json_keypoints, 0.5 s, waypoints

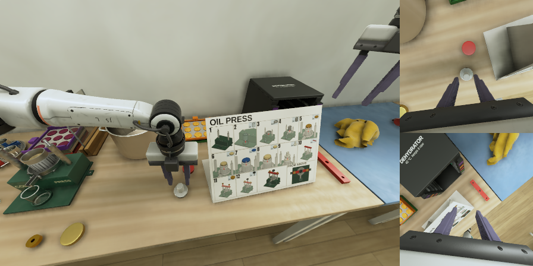R 524 -452 318, 0 0 -100, -68 -74 0, 58. L 387 71 79, 0 0 -100, 1 -100 0, 46. Base. Head 0 41. Camera 154 0 500, 75 0 -66, 0 -100 0
{"right": {"points": [524.0, -452.2, 437.6, 550.6, -423.5, 317.7, 498.1, -480.6, 317.5]}, "left": {"points": [387.5, 70.9, 198.8, 387.9, 38.1, 78.7, 387.0, 104.1, 78.9]}, "base": [0.0, 0.0, 0.000], "head": [0.001, 0.722]}

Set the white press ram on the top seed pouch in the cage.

{"right": {"points": [524.1, -452.3, 437.5, 550.6, -423.6, 317.6, 498.1, -480.7, 317.4]}, "left": {"points": [386.6, 71.5, 159.4, 387.0, 38.7, 39.4, 386.0, 104.6, 39.5]}}
